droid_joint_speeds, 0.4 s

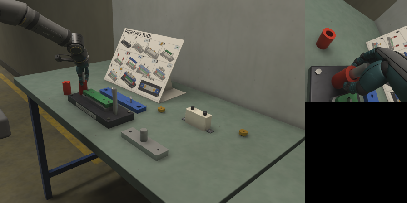R joints 53 29 44 103 19 39 -75, 507 -25 90, -2 1 -100, 69 72 -1, 29, tips 13 17 104, 20 59 105, 6 58 105. Torso joints 545. Base. Camera 0 -1093 500, 59 70 -40, 77 -64 2

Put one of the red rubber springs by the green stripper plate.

[-0.01, 0.01, 0.00, 0.00, 0.00, 0.00, 0.00, 0.83, 0.001, -0.005, 0.002, 0.000, 0.003, 0.001, -0.001, 0.003, 0.002, 0.000, 0.000, 0.000, 0.000]
